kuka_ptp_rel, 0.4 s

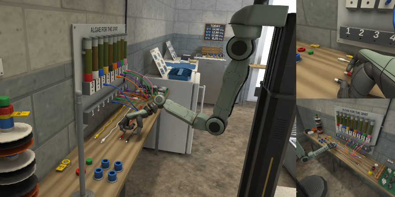R joints 15 2 103 40 -70 -12, 599 38 789, 9 52 -85, 99 5 14, 18, tips 22 31 129, 23 83 130, 8 53 89, -13 49 80. Torso joints 593. Camera 252 1183 1400, 20 -93 -31, -97 -23 5

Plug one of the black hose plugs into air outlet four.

PTP_REL {A1 -0.23, A2 0.06, A3 -3.51, A4 1.76, A5 1.65, A6 -3.61}
GRIP(11.7)
SET_thumb({thumb_x 0.3, thumb_y 3.9, thumb_z 0.0})
SET_index({index_x 1.0, index_y -4.8, index_z -0.5})
